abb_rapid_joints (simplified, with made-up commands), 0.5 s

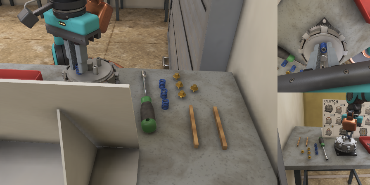R joints -18 -4 111 0 73 -128, 577 162 97, 0 0 -100, -57 -82 0, 16. Camera 1064 285 391, -79 2 -61, 3 100 0
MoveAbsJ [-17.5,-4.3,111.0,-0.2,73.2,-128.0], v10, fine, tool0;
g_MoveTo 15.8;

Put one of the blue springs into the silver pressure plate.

MoveAbsJ [-17.6,-4.3,111.1,-0.2,73.3,-127.9], v10, fine, tool0;
g_MoveTo 30.8;
